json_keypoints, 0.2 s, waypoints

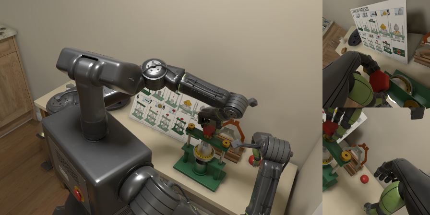R 498 -251 275, 21 5 -98, 80 56 20, 62, tips 15 8 124, 21 85 125, 4 85 125, -13 86 122, -28 88 109. L 485 -58 262, -1 0 -100, -26 -97 0, 46, tips 16 -16 124, 23 -78 125, 6 -78 125, -10 -40 63, -21 -39 57. Base. Camera -222 -473 977, 56 55 -62, 73 -68 7
{"right": {"points": [472.8, -257.9, 392.0, 465.1, -274.5, 266.5, 530.6, -228.5, 283.1], "thumb": [14.7, 8.2, 124.0], "index": [21.0, 84.9, 125.1], "middle": [4.0, 85.0, 124.9], "ring": [-12.7, 85.9, 121.7], "little": [-27.8, 87.8, 109.4]}, "left": {"points": [486.5, -58.0, 381.5, 476.9, -90.1, 261.6, 494.1, -26.0, 261.4], "thumb": [15.5, -16.5, 124.3], "index": [23.4, -77.7, 125.2], "middle": [5.7, -77.9, 125.2], "ring": [-10.1, -40.1, 62.8], "little": [-20.9, -39.4, 56.6]}, "base": [0.0, 0.0, 0.000]}

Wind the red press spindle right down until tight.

{"right": {"points": [472.5, -256.6, 392.3, 464.8, -273.6, 266.9, 530.4, -227.4, 283.4], "thumb": [14.8, 7.8, 123.9], "index": [21.0, 85.2, 125.0], "ring": [-12.7, 85.3, 121.7]}, "left": {"points": [487.1, -56.2, 381.6, 469.6, -75.7, 261.6, 503.2, -36.5, 261.5], "thumb": [16.4, -34.9, 121.2], "index": [22.4, -68.2, 124.1], "middle": [6.4, -67.9, 123.1], "ring": [-10.1, -40.1, 60.0], "little": [-20.4, -39.4, 54.7]}}
